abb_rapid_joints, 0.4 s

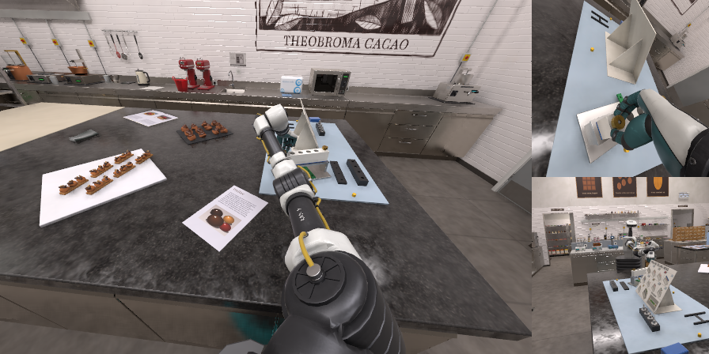R joints 55 56 48 2 -89 51, 382 -788 165, 0 0 -100, -5 -100 0, 24, tips 15 28 124, 25 67 126, 6 67 126, -9 40 58, -22 40 52. Torso joints 346. Base. Head -58 34. Camera 58 -82 563, 41 -70 -58, -85 -53 3
MoveAbsJ [54.9,55.8,48.1,2.2,-88.8,50.8], vmax, fine, tool0;
g_MoveTo 24.2;
Set_thumb [15.2,28.1,124.0];
Set_index [24.7,67.1,125.7];
Set_middle [6.2,67.5,126.0];
Set_ring [-9.3,40.3,57.7];
Set_little [-21.7,40.2,52.0];
Set_torso [346.1];
Set_base [0.0,0.0,0.0];
Set_head [-58.2,34.3];

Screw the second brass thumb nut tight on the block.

MoveAbsJ [29.8,73.9,63.0,47.1,-73.6,25.6], vmax, fine, tool0;
g_MoveTo 28.5;
Set_thumb [15.2,25.7,123.9];
Set_index [24.5,68.7,125.7];
Set_middle [6.2,69.8,126.0];
Set_ring [-9.7,40.3,61.3];
Set_little [-20.7,39.2,55.1];
